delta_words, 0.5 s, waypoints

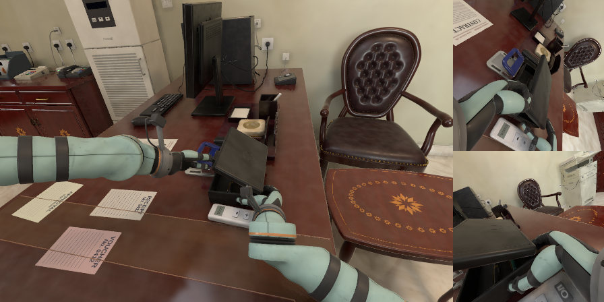R 34 410 409, -54 42 73, 84 15 53, 68, tips 12 -1 105, 18 80 106, 3 79 105. L -48 308 410, 97 25 -2, 14 -60 -79, 0, tips 28 -66 80, 24 -91 102, 4 -34 54. Camera 436, -5 55 83, 100 8 0

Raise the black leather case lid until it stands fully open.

R right 0 close 15t500504500i500498500m500500500 L right 55 up 50 near 17 tipaway 8 cw 7 tipright 1t500500501i499501501m500500500
